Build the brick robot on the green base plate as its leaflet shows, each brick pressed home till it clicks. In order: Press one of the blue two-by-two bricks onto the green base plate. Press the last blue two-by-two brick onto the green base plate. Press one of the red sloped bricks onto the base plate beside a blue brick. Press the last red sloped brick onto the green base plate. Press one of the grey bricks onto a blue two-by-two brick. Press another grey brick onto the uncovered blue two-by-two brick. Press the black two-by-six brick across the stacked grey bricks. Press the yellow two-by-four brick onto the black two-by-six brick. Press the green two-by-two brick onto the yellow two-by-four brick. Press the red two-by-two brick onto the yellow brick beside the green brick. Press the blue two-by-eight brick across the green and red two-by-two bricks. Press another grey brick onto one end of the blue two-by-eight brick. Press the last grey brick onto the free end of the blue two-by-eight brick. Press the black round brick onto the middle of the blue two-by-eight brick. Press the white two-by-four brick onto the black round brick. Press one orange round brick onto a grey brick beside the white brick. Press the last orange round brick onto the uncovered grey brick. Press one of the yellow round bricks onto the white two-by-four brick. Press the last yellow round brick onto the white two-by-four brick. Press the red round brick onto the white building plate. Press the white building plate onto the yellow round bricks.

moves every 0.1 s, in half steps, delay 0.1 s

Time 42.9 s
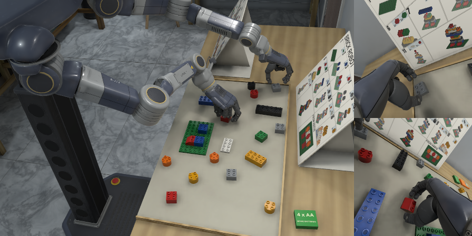C542 R523737512500600500588500453043t515518625i524576626m506575625r490540566l479539560e464671456 L578730552500600500400500495043t515482624i524424626m506424625r490459566l479461560e484662589

Rt500502500i500499500
Rt500506500i500494500m500496501
R498500500
R498502500t500506500i500494500m500495500
Rt500505500i500494500m500494500
R498500498t500505500i500494500m500494500
R498502498t500500499i500499500m500495500
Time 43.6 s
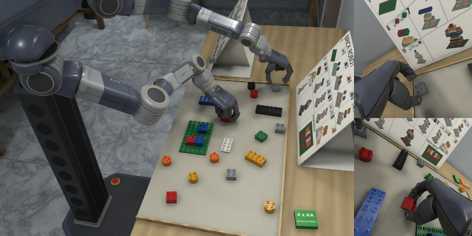C542 R523737512500600500588500453029t515524625i524568626m506569626r490540566l479539560e463671456 L578730552500600500400500495043t515482624i524424626m506424625r490459566l479461560e484662589

Rt500509498i499495499m500497499
R496500498t502523493i498489497m499491496r500500498l500500498
R496484498t504535487i498483494m499486493r500500497
R498464498t504536486i498481494m499484493l501500497e510482493
R494442496500490500500i498481493r500500497e514476475
R484428493500476500500r500500497l501501498e511478453
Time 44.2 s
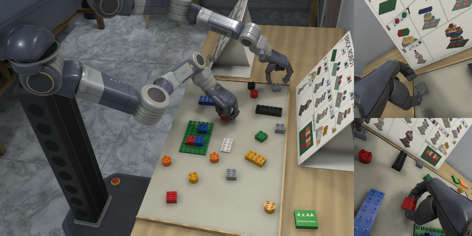C542 R523732512500600500589500454025t515526624i524567626m506567625r490540563l479539557e465668453 L578730552500600500400500495043t515482624i524424626m506424625r490459566l479461560e484662589

R471444486500456500500l500500498e501490428
R463476482500438500500t504536485r500500497l500500498e490500410
R457498481500428500500e480504405
R455504481500424500500r500501497l500501498e474498407
R453504481500424500500e473492414
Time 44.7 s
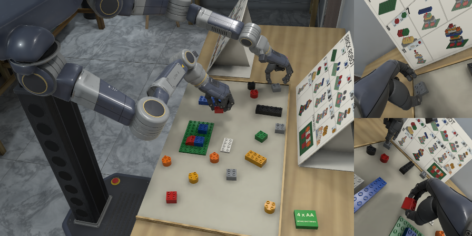C542 R514724509501600500600499504025t514527624i524567625m506567625r490540559l479540554e462667430 L578730552500600500400500495043t515482624i524424626m506424625r490459566l479461560e484662589

R455502483500424502500e475484421
R455502483500424502500m499484493r500501498l500501498e477472427
R457502481500426500500e484458439
R457502481502428500500e493448452
R459502483502430502500t505535486r499502499e498448464
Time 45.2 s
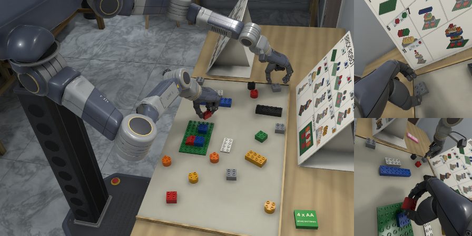C542 R502725504501600499572500569025t514527624i524567625m506567625r490542556l478541551e457658411 L578730552500600500400500495043t515482624i524424626m506424625r490459566l479461560e484662589

R463510482500434502500
R467522484500440500500
R473532488500454500500
R486536493500476500500
R494530498500492500500
